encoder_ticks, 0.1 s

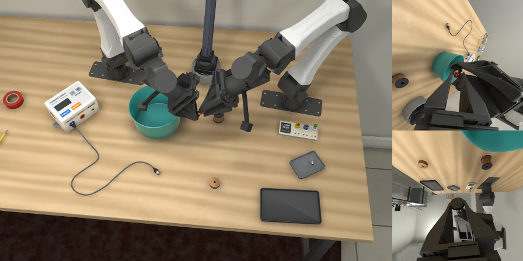R joints 45 -2 105 39 55 -48, 278 21 169, -6 76 -65, -97 -20 -14, 29. L joints 42 -34 137 27 64 -111, 274 53 184, 22 -79 -57, 14 -55 82, 21. Camera 926 191 1188, -50 -13 -86, -22 98 -1
2562,2025,3247,2493,2671,1504,29,2531,1664,3603,2350,2776,789,21

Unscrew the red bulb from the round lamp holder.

2562,2025,3247,2493,2671,1504,24,2531,1664,3603,2350,2776,789,18
